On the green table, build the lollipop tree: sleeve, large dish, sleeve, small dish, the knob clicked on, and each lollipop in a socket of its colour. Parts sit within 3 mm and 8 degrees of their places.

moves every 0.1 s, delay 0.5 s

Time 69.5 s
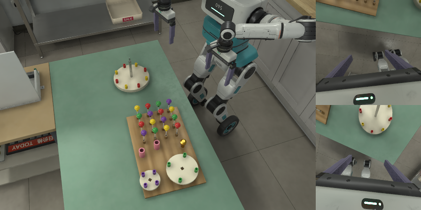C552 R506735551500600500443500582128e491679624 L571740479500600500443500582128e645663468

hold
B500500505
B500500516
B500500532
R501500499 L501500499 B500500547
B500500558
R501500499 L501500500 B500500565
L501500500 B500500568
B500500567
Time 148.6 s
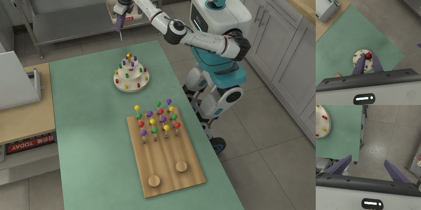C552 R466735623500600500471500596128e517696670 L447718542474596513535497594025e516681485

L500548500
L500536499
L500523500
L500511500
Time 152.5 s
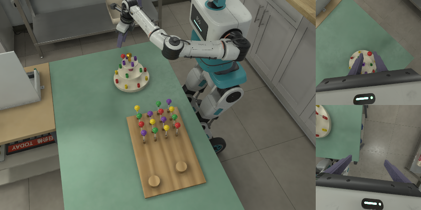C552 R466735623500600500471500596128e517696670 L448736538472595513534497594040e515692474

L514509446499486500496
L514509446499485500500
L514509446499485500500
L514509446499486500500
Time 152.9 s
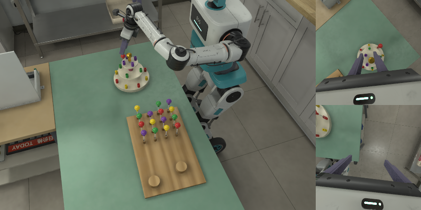C552 R466735623500600500471500596128e517696670 L454735515469595509521498598040e521692454

L515509447499486500500e528504471
L515508447499487500500e528503474
L514510447499488500500e529505476
L514514448499489500500
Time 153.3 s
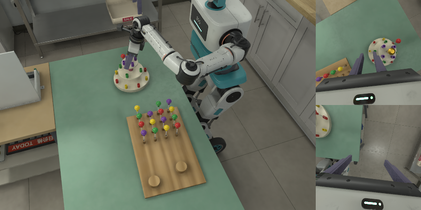C552 R466735623500600500471500596128e517697670 L460739491467594501499499600036e531696437

L513521453499492500500
L511527461499495500500
L508529473500496500500
L503525488
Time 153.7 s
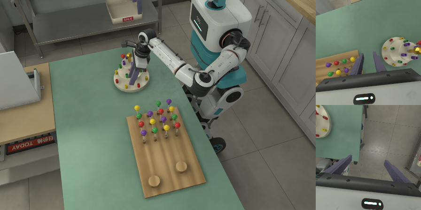C552 R466735623500600500471500596128e517696670 L466743467467594493479500598036e544698425

L501516497
L500507499
hold
L500500500
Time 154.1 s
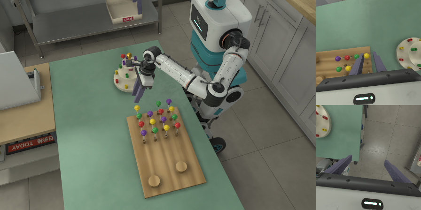C552 R466735623500600500471500596128e517696670 L471754450467594490470500595036e556704418

hold
L500503500
L500509500
L500514500
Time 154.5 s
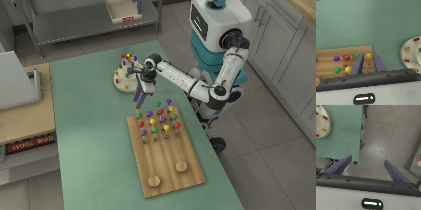C552 R466735623500600500471500596128e517696670 L471759449467594490470500595036e557706417

L499516500
L500516500
L500515500e500501500
L500511500
hold
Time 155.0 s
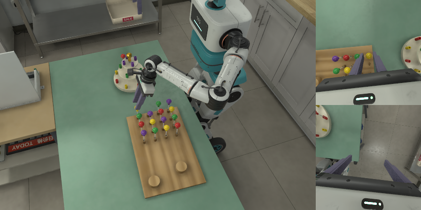C552 R466735623500600500471500596128e517696670 L471763449467594490470500595036e557707417

L500501500
L500500500500500499483
hold
hold
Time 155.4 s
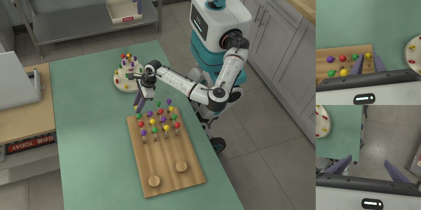C552 R466735623500600500471500596128e517697670 L471769449467594490470500595036e557709417

hold
hold
hold
L500493500
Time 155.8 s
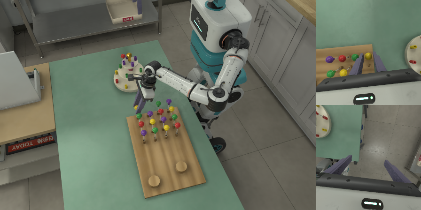C552 R466735623500600500471500596128e517697670 L471769449468594490470500595025e557709417

L500486500
L500480500
L500478502
L495475510500502500500
L490474521500504500500
L484478533500507500500
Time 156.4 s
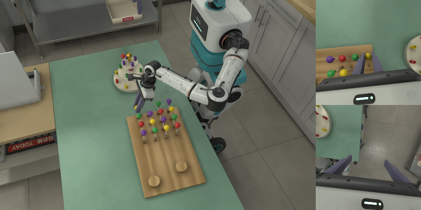C552 R466735623500600500471500596128e517697670 L471767449468594490470500595025e557707417

L480484542501511500500
L479489545501514500500
L480492544501516500500e474494520
L482494541501517500500e478494519
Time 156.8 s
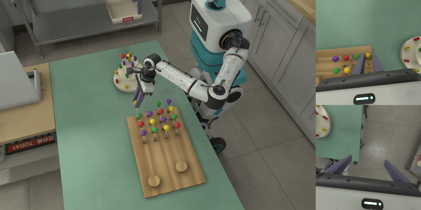C552 R466735623500600500471500596128e517697670 L469755454468594491472500596025e553704419

L483495538501518500500
L484495537501518499500
L484494536501517499500
L484495536501517500500
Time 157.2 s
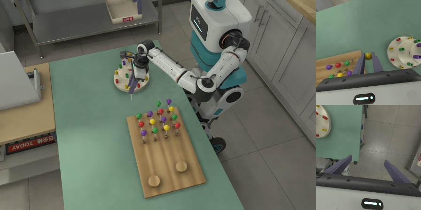C552 R466735623500600500471500596128e517696670 L461750471467594497489499599025e540701428

L484495536502517500500
L484495536501517499500
L484495538501517499500e481494532
L482495542501517500500e481494537
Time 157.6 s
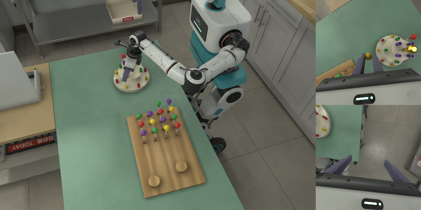C552 R466735623500600500471500596128e516697670 L453747489470595508519498598025e530700438

L480497544500516500500e481495545
L480505544500513500500e483497547
L482513539500510500500
L488524526500506501500
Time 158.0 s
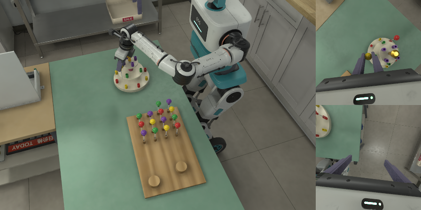C552 R466735623500600500471500596128e516697670 L446745506475595517544495590025e522699451

L493531513
L497528504
L499520501501500500500
L500511500
